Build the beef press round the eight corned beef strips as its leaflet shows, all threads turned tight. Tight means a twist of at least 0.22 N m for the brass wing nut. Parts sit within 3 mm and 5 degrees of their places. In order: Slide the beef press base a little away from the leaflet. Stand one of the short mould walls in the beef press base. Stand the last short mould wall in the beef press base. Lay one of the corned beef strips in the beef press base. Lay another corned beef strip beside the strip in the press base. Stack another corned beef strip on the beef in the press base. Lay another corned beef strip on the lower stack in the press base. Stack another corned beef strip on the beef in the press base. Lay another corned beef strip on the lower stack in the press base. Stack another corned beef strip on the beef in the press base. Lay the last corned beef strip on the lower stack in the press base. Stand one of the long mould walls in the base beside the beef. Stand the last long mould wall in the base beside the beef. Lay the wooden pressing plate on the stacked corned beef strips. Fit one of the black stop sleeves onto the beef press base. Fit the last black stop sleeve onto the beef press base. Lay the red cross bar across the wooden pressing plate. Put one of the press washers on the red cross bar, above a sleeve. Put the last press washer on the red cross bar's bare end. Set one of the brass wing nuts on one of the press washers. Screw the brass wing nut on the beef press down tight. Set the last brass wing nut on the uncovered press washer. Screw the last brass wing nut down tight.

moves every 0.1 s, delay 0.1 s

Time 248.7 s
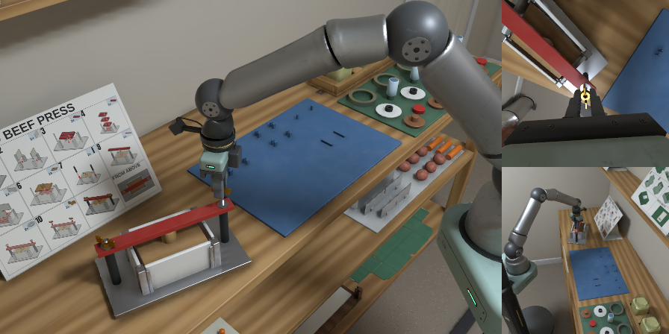C539 R478685454499600500521500598015e559587439

R501510500
R501510500
R500509500
R500505500
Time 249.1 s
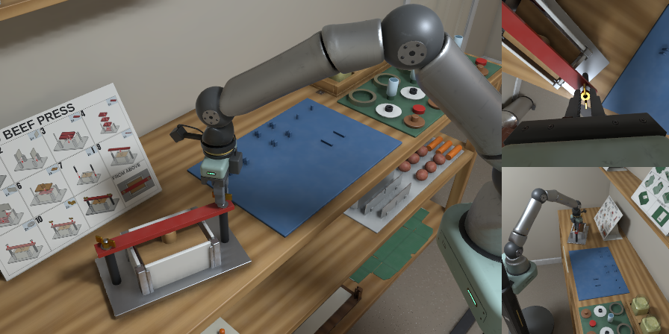C539 R479689454500600500521500598015e558588439

hold
hold
hold
R500501500500500500530
R500500500
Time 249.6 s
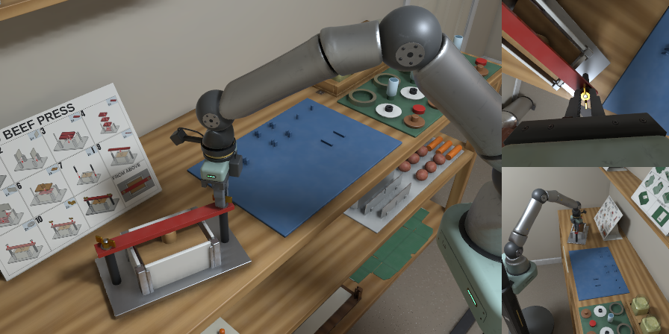C539 R479690454500600500521500598015e557589439

hold
R500499500
hold
hold
R501501503
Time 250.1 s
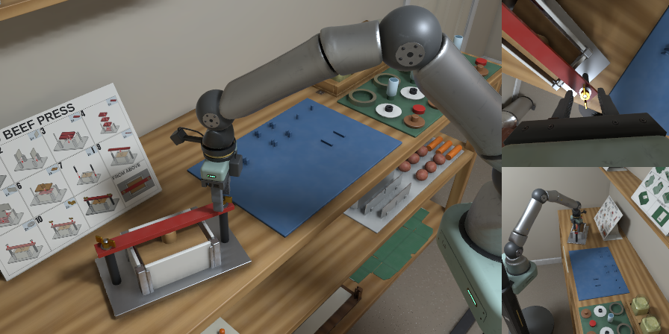C539 R479690454500600500521500598045e557589439

R500502507
R493501508
R487500509
R489501513
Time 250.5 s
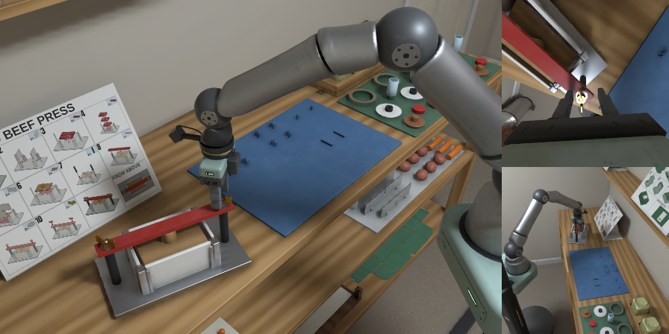C539 R477690456500600500521500598045e556590440

R495501518500500501500
R503500519
R509499518
R515500511
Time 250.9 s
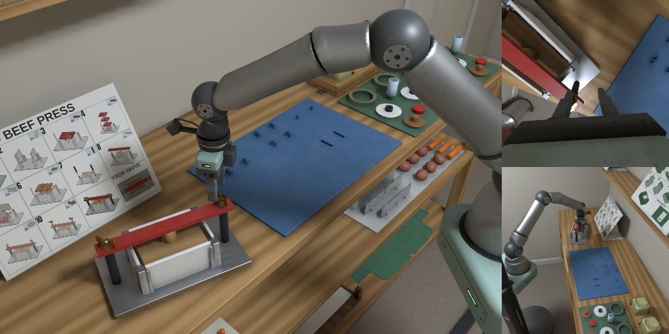C539 R476690464499600500521500598046e554592443

R519500503
R520500496
R519500494
R514500487
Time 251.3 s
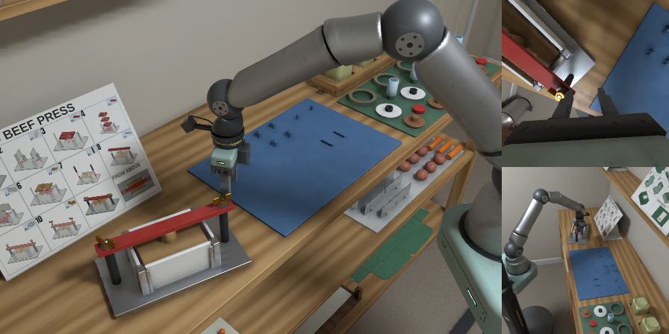C539 R483691465499600500521500598045e559587444

R506499482
R498500479
R491500481
R485500488
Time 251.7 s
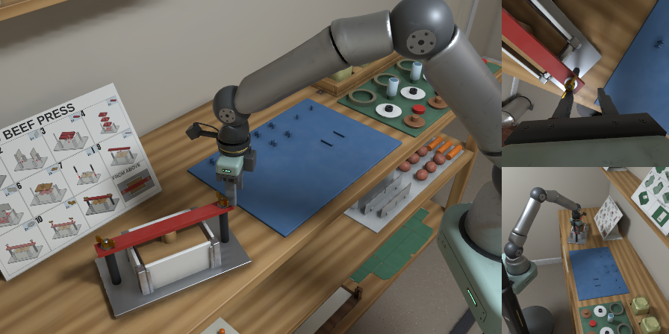C539 R485690458499600500521500598045e561585441

R481500497
R480500503
R480500506
R486500513500500500500
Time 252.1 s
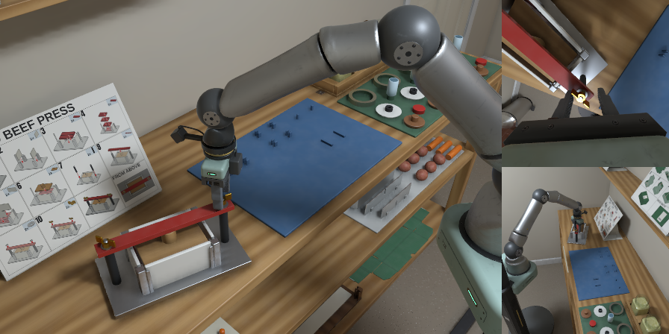C539 R477690456499600500521500598045e557589440

R494500518
R502500520
R508500519
R515500512
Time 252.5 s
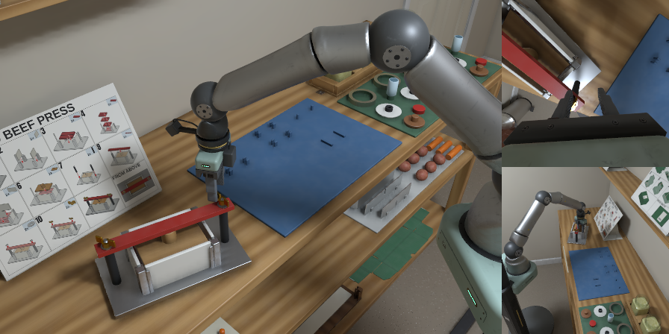C539 R475690463500600500521500598046e554592443

R519500504
R520500497
R519500494
R515500488
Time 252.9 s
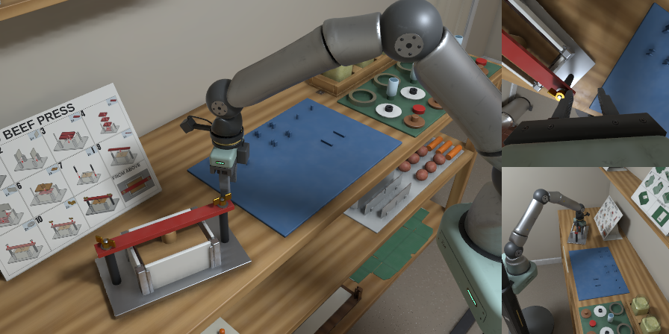C539 R483691465499600500521500598045e559587444

R508499482
R499500480
R492500481
R485500487
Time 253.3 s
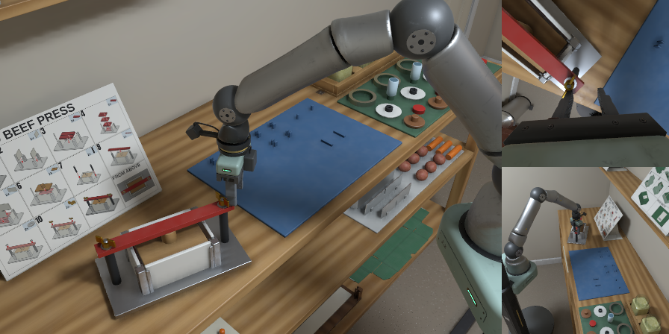C539 R485690458499600501521500598045e561585441

R480500495
R480500502
R481500506
R486500512
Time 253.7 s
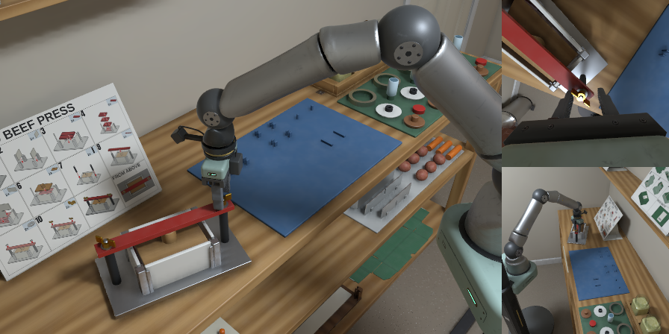C539 R478690456500600500521500598045e557589440

R492500518
R500500521
R507500519
R514500513
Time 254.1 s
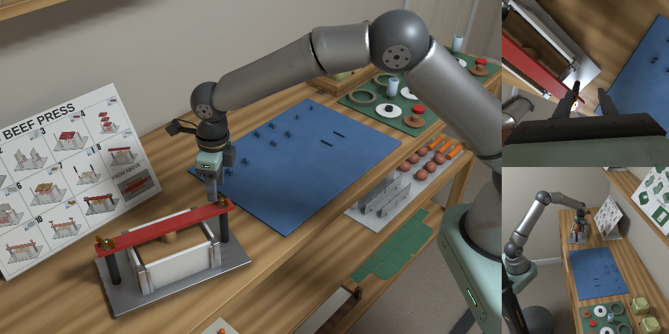C539 R475690463500600500521500598046e554592444

R519500505
R520500498
R519500494
R515500489
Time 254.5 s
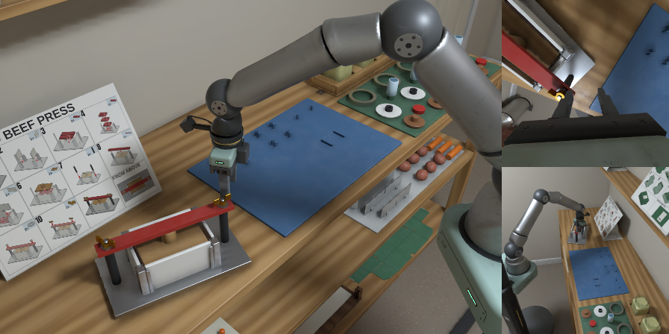C539 R483691465499600500521500598045e559588444

R509499483
R500500479
R493500480
R486500486
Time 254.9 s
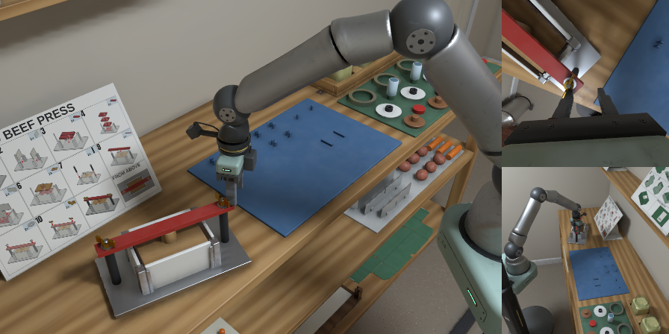C539 R485690458499600501521500598045e561585441

R481500494
R480500501
R481500506
R485500512
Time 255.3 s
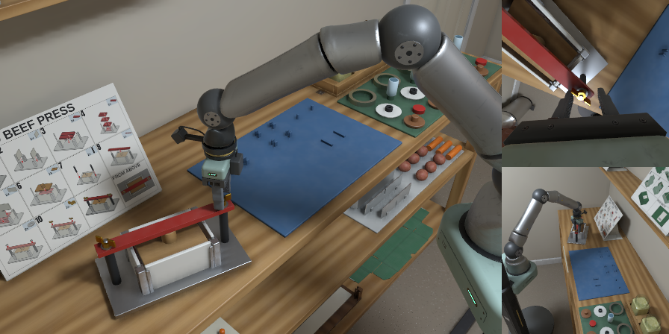C539 R478690456500600500521500598045e557589440

R491500517
R499500520
R506500520
R514500514
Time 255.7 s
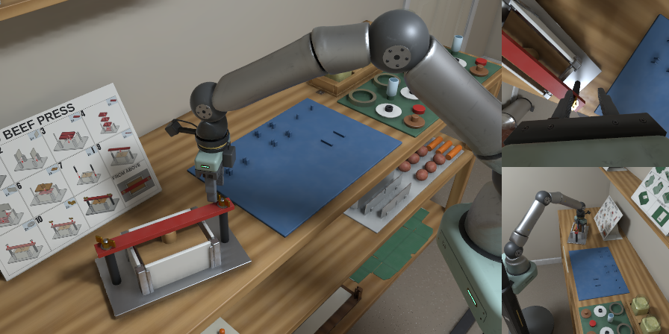C539 R475690463500600500521500598046e554592443

R519500505
R520500499
R519500495
R516500489
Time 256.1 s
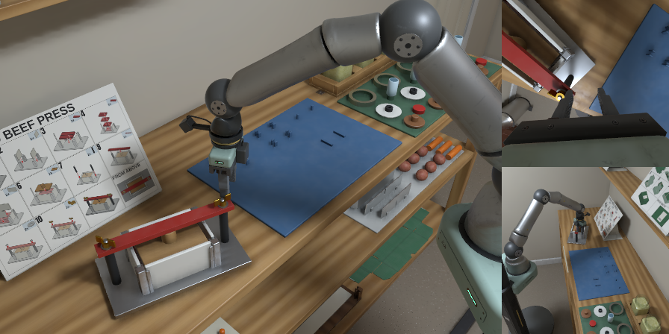C539 R483691465499600500521500598045e558588445

R510499483
R501500480
R493500480
R487500485
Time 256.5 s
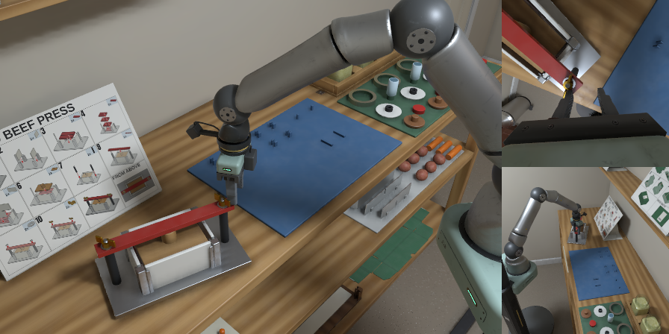C539 R485690459499600501521500598045e562585442

R481500493
R480500500
R480500505
R485500512
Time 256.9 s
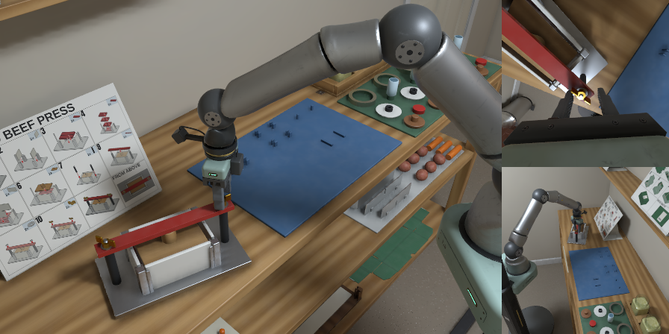C539 R478690456500600500521500598045e557588440

R489500516
R495500512
R498500505
hold
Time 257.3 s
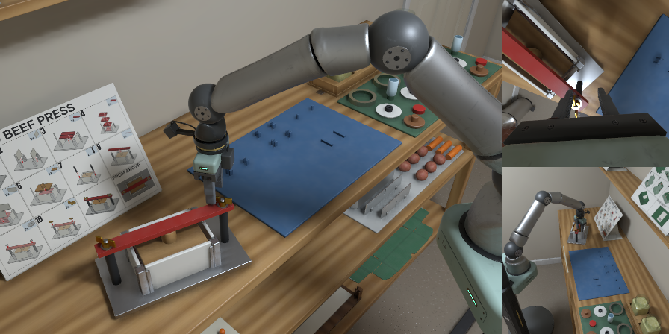C539 R474690460500600500521500598046e554592443

hold
R503501494500500500497
R507501487500501500488
R511501484501507500500
R512501487501514500492
